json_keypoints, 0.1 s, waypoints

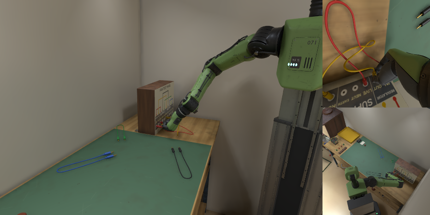R 266 -588 53, 8 -95 -31, 53 31 -79, 0, tips 13 36 125, 16 57 126, 6 44 65, -10 42 58. Base. Camera 918 271 478, -57 -77 -28, -81 59 1
{"arm": {"points": [256.7, -474.7, 91.0, 260.6, -591.3, 61.1, 271.1, -585.2, 45.2], "thumb": [13.3, 35.8, 124.8], "index": [15.8, 57.4, 125.8], "middle": [6.4, 43.9, 65.1], "ring": [-9.9, 42.1, 57.8]}, "base": [0.0, 0.0, 0.000]}

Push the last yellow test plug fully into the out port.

{"arm": {"points": [259.0, -478.7, 91.5, 263.0, -595.3, 61.8, 273.5, -589.2, 45.9], "thumb": [15.3, 43.9, 122.8], "index": [16.8, 50.3, 123.6], "middle": [6.3, 44.4, 64.9], "ring": [-9.9, 42.0, 57.4]}, "base": [0.5, 0.0, -0.001]}
